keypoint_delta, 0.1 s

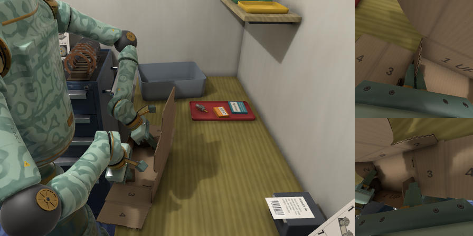R -139 647 698, 15 89 43, -12 45 -88, 0. L -61 679 903, 60 80 4, 4 2 -100, 2. Base. Camera 1507, 2 52 85, 100 -3 0

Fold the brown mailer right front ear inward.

R499518433530466535535477531 L498510501503496504504496495 B500500500
